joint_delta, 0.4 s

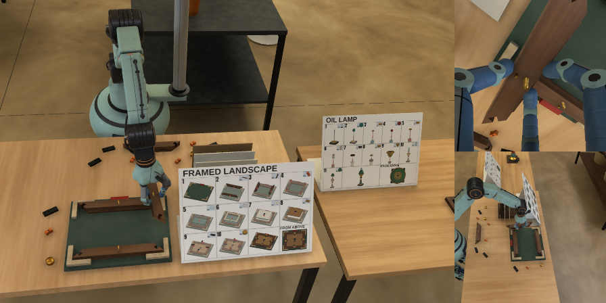R joints -5 25 95 6 50 85, 507 67 106, 2 9 -100, 11 -99 -9, 34, tips 0 -29 147, 20 12 145, -20 12 145. Torso joints 266. Base. Camera 1522 48 1221, -72 18 -67, 17 98 8

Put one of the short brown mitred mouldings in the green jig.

R479613371443530624485t500510497i499494499m501494499 B500500500
